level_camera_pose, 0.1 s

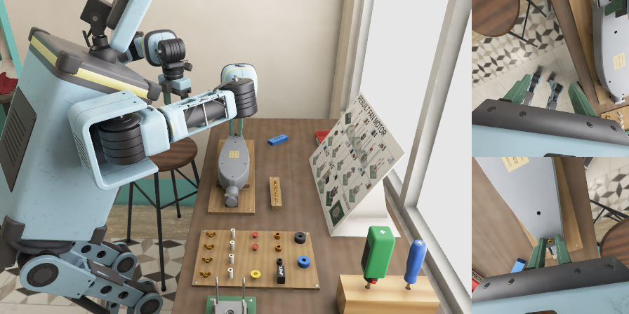R -2 639 1306, 0 100 -2, -98 0 18, 20. L -203 530 1250, 0 100 0, 75 0 -66, 75. Base. Camera 716, 0 49 87, 100 0 0
R500660577500600498402500518020 L449632562500600500575500434075 B500500500

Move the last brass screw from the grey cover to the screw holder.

R500660577500600498402500518000 L449633562
